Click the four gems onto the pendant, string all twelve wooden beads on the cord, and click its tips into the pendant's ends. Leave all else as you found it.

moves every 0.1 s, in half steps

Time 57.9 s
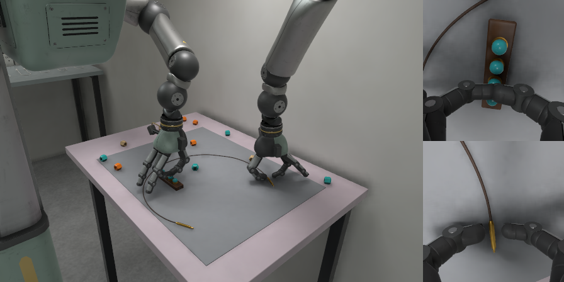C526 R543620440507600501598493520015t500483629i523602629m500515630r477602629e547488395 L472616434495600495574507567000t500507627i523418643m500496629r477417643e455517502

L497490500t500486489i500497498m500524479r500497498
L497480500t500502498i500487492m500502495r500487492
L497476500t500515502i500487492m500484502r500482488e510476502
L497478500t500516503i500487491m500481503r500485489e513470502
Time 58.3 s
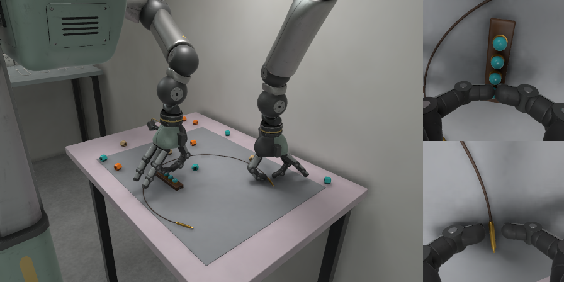C526 R543620440507600501598493520015t500483629i523602629m500515630r477602629e547488395 L472612434495600495574507567006t500514627i523407636m500489629r477403634e456514502

L497486500i500490492m500484503r500492494
Lt500508501i500492494r500496497
hold
Lt500502500
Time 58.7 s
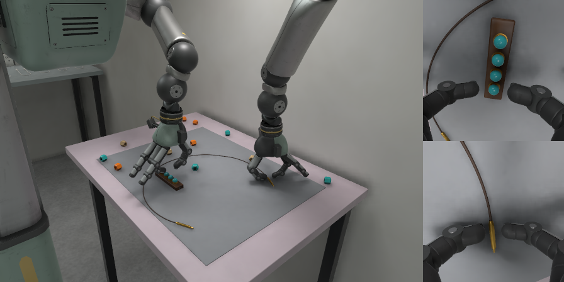C526 R543620440507600501598493520015t500483629i523602629m500515630r477602629e547488395 L472611434495600495574507567028t500524629i523397629m500478631r477398630e457512502

Rt500501499m500499500 Lr500499499
R497502500t500505499m500496500 L494486503
R497506500m500495500 L490468509e504468513
Rt500504500m500495500 L474466528e497450530
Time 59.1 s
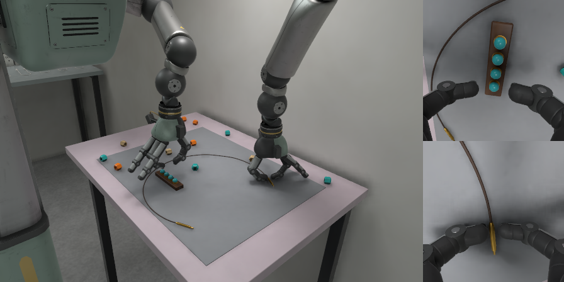C526 R543621440506600501598493520008t500486628i523602629m500512630r477602629e547489396 L471607435495600495574507567029t500524629i523397629m500478631r477399631e457509503

Rt500503500m500495500 L455478549e478458547
R499500501t500503500m500495500 L452488548
Rt500503500m500495500 L460494539
Rt500503500m500496500 L479498522
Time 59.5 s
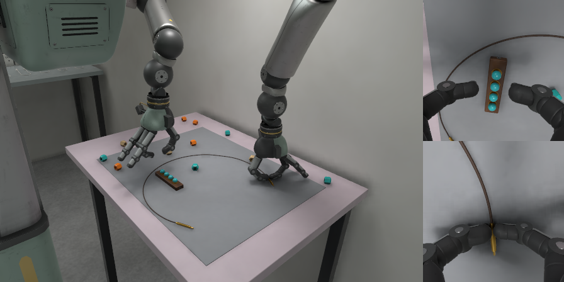C526 R543621441507600501598493520001t500489629i523602629m500507631r477602629e547489396 L462605445495600495574507567029t500524629i523397629m500478631r477399631e451503513

Rt500499500m500498499 L493500507
Rt500501499i500497502m500495497r500498502
Ri500494505r500496503
Rt500503498i500494505m500495497r500495504
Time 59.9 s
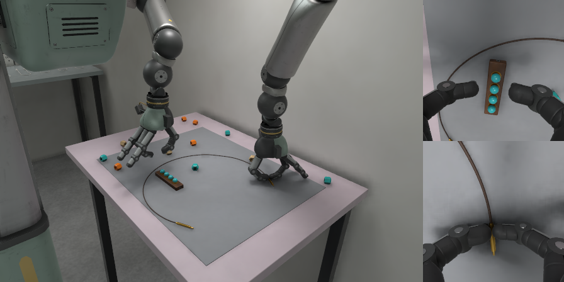C526 R543621440507600502598493520000t500489628i523598633m500506630r477599631e547489396 L462605445495600495574507567029t500524629i523397629m500478631r477399631e451503513

Rt500503499i500494504r500494504
R496488498i500494505r500496503
R496472498i500494504m500495497r500496503
R488442508505512509500t500504498i500493504m500494497r500496503
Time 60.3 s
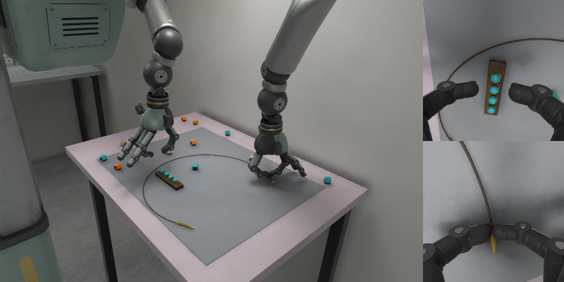C526 R542617441506600502598494520000t500489629i523591638m500506630r477594635e547487395 L462605445495600495574507567029t500524629i523397629m500478631r477399631e451503513

R475414514510530520500t500505497i500495503m500493496r500495504e522468435
R464418519514550533500i500493504m500492496r500494504e522492413
R456444523516566548500i500493504r500493504e518514419
R455466524511574557500i500493504r500493504
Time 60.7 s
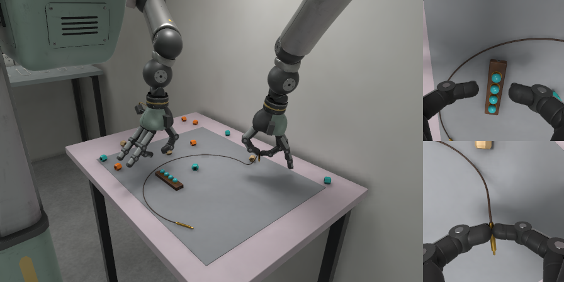C526 R534602446481597515595522480000t500489629i523583643m500506631r477587640e552484379 L462605445495600495574507567029t500524629i523397629m500478631r477399631e451503513

R455476527508574563500i500494503r500494503
R456480526501570567500r500495503
R458482525495568569500r500495503
R458482525488562570500
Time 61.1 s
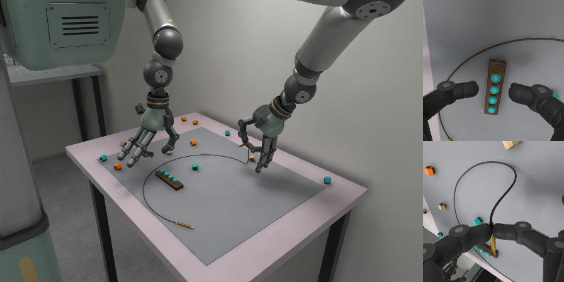C526 R524598452448579533552559438000t500489629i523579645m500506631r477581643e552494366 L462605445495600495574507567029t500524629i523397629m500478631r477399631e451503513

R456484523483556574500r500496502
R458484525479552578500
R456484526473546581500
R452482527469538582500
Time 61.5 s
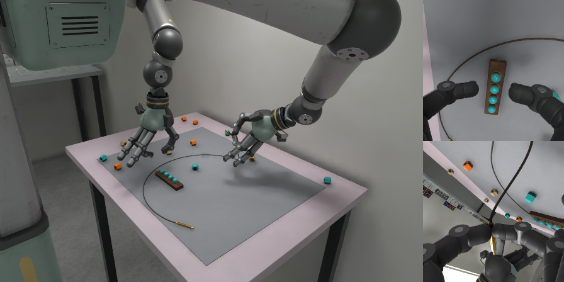C526 R515593457424548545488557419000t500489629i523578645m500506631r477578645e549508363 L462605445495600495574507567029t500524629i523397629m500478631r477399631e451503513

R449482527467532583500
R448482528466524582500
R446482530466518576500
R449480530471510564500
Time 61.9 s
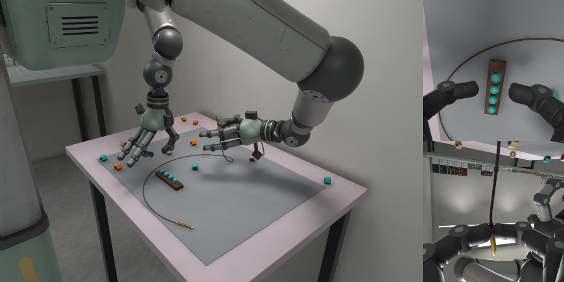C526 R504589464414512550452516414000t500489629i523578645m500506631r477578645e542525367 L462605445495600495574507567029t500524629i523397629m500478631r477399631e451503513

R453482526478504550500
R468488518486502529500
R487494506495500510500
hold
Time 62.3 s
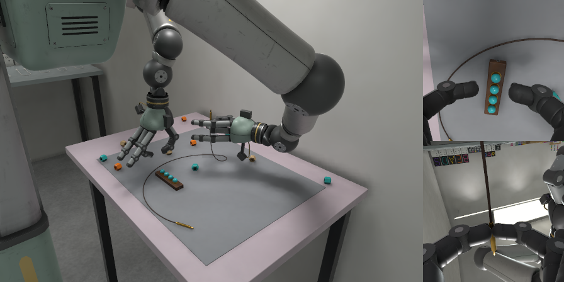C526 R499586467413500550450500413000t500489629i523578645m500506631r477578645e538532369 L462605445495600495574507567029t500524629i523397629m500478631r477399631e451503513

hold
R497500500
hold
R499498499 L505500517t500502500m500498500
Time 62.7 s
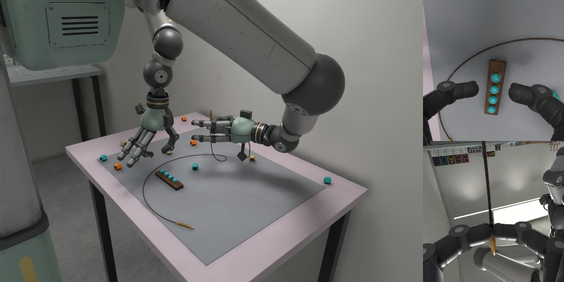C526 R499586467413500550450500413000t500489629i523578645m500506631r477578645e538532370 L462605445495600495574507567029t500524629i523397629m500478631r477399631e451503513

R502498493 L515502540500502500500
R508496488 L528504567501526499500
R511496485 L534506583500562497500
R512496484 L535504584500584497500
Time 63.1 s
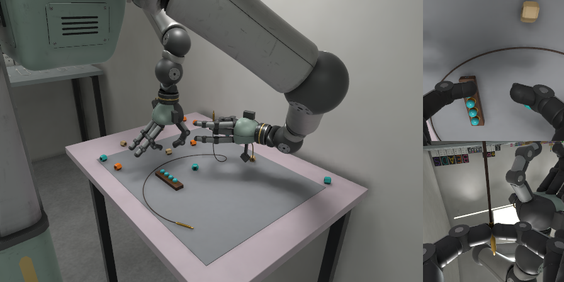C526 R502586464414500550450500414000t500489629i523578645m500506631r477578645e538531368 L469606460494600497590506543033t500526629i523397629m500476631r477399631e446499519

R511498482 L530504575500590497500e492458515
R508498485 L528502567501592499500
R505498488 L525502561501590499500
R503496492 L527502559501592499500e497476505
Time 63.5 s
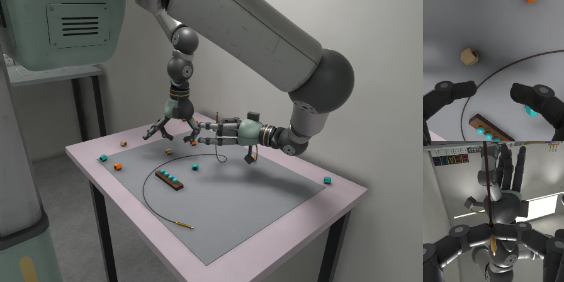C526 R504586461414500550450500414000t500489629i523578645m500506631r477578645e539530366 L476607475495600502597505476033t500526629i523397629m500476631r477399631e445490521

L525504561501590501500e493492507
L526504565503586503500e485508511
L525504566503580503500e491500508
Re500504503 L525504564500566503500e490502509
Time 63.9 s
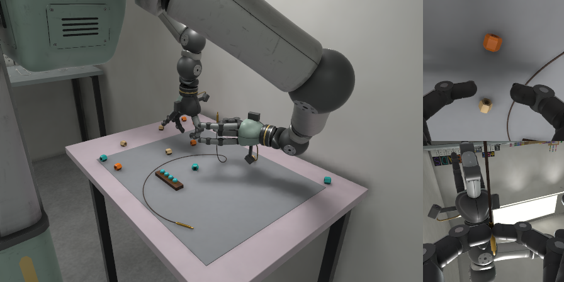C526 R504586461413500550450500413000t500489629i523578645m500506631r477578645e540530366 L482609489495600507564508424033t500526629i523397629m500476631r477399631e443489523

L524502557500546503500e487510509
L516500539501526501500e491508505
Le500504500
hold
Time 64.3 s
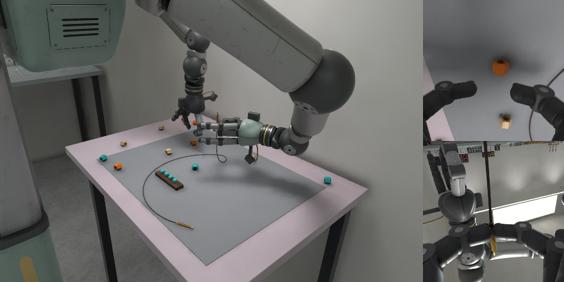C526 R504586461413500550450500413000t500489629i523578645m500506631r477578645e540530366 L485609496495600508551509414033t500526629i523397629m500476631r477399631e441490524

hold
hold
R497500500
hold
